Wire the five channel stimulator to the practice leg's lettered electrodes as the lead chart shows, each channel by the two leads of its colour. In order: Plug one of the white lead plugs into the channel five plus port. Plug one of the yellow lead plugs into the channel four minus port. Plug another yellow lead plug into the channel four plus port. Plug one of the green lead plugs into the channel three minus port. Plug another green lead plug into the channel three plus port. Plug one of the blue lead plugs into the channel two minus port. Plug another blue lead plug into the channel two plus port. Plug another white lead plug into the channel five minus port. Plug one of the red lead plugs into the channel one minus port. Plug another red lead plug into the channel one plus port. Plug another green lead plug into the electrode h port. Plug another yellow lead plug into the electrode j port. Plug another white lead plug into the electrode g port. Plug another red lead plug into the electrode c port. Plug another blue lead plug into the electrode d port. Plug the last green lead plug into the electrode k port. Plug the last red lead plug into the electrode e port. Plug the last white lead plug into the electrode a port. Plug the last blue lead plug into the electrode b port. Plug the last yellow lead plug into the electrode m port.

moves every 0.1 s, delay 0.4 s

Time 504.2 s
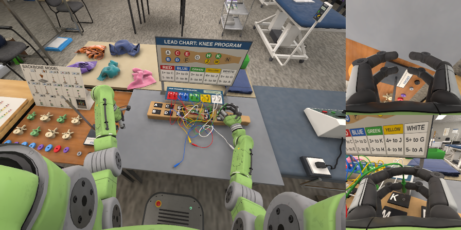C555 R582668384486500599599500514000t518495630i518505630m482510628r482491629e561641257 L424676355500600500528500404020t519518630i518482630m482482631r482517631e444619281

R500504499
R500503499
R500502499
R500502499
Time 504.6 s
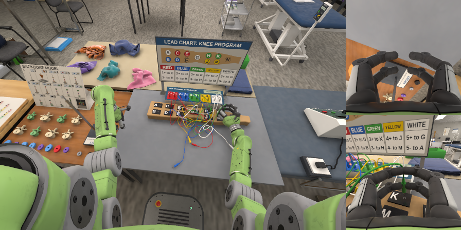C555 R582670385486500599599500514000t518495630i518505630m482510628r482491629e561641258 L424676355500600500528500404020t519518631i518482630m482482631r482517631e444619281

R500502499
hold
R500501499
R500501499
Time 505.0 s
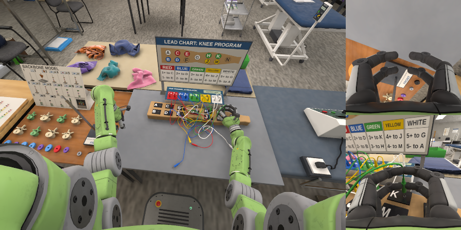C555 R582672385486500599599500514000t518495630i518505630m482510628r482491629e561641258 L424676355500600500528500404020t519518631i518482630m482482631r482517631e444619281

R500502500
hold
R500502499
R500503499r500526481
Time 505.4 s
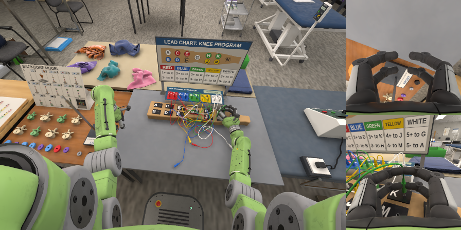C555 R582672385485500599599500515000t518495630i518505630m482510628r482491628e561641258 L424676355500600500528500404020t519518630i518482630m482482631r482517631e444619281

R500503499
R500503499
hold
R500503499
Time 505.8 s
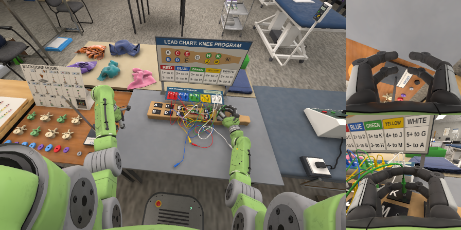C555 R582673385485500599599500515000t518495630i518505630m482510628r482491629e562641259 L424676356500600500528500404020t519518631i518482630m482482631r482517631e444619281

hold
hold
R500507498
R499511497
R499512497
